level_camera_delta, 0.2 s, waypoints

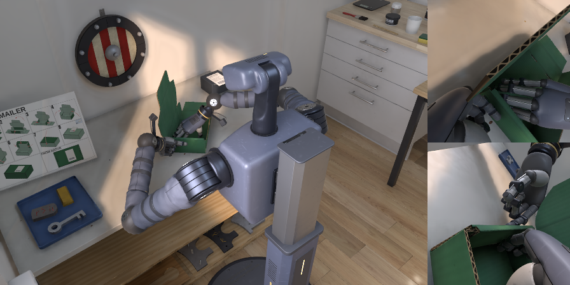R -147 1121 1375, -23 96 15, -80 -10 -59, 96, tips 15 -8 122, 21 97 126, 5 108 125, -13 107 121, -28 103 103. L -173 1070 1292, 84 42 34, 53 -57 -62, 26, tips 15 -20 125, 15 -78 126, 7 -44 74, -10 -40 65, -21 -39 59. Base. Camera 1143, -2 64 77, 100 3 0

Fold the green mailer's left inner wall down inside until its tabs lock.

R501501490502495500500t503500501i501503499m509504498r500500500l499501499 L495497504503502503520t500505500i503468495m500500500r500500500l500500500 B500500500
